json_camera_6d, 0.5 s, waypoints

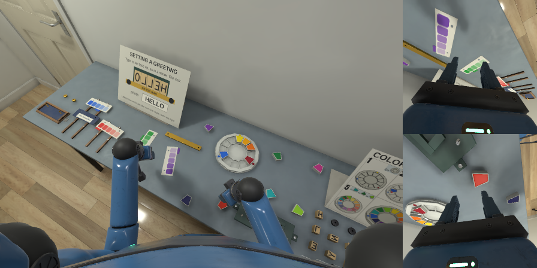R 105 235 772, -16 32 93, -80 51 -31, 53. L -236 94 820, -2 20 98, -99 10 -4, 53. Base. Head 0 57. Camera 848, 0 -54 -84
{"right": {"position": [0.105, 0.235, 0.772], "rotation": [0.578, 0.796, -0.180, -0.801, 0.511, -0.313], "gripper": 0.053}, "left": {"position": [-0.236, 0.094, 0.820], "rotation": [0.111, 0.974, -0.200, -0.994, 0.104, -0.041], "gripper": 0.053}, "base": [0.000, 0.000, 0.000], "head": [0.000, 0.995]}

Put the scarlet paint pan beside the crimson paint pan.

{"right": {"position": [0.088, 0.268, 0.767], "rotation": [0.605, 0.785, -0.132, -0.770, 0.535, -0.347], "gripper": 0.053}, "left": {"position": [-0.236, 0.094, 0.820], "rotation": [0.111, 0.974, -0.199, -0.994, 0.104, -0.041], "gripper": 0.053}, "base": [0.000, 0.000, 0.000], "head": [0.001, 0.996]}
